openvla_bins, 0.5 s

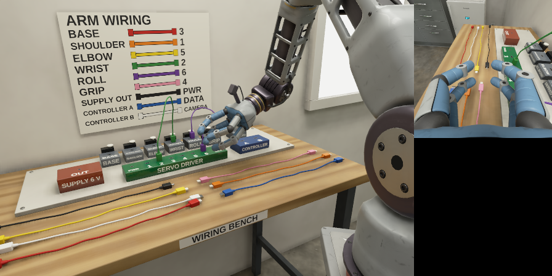R 7 1 751, -77 59 -25, -51 -32 80, 30, tips 18 -23 147, 18 23 147, -18 23 147, -18 -22 147. Camera 376, -4 -94 -34

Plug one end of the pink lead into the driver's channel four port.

120 159 133 115 141 137 60 128 128 128 128 128 128 128 128 128 128 128 128
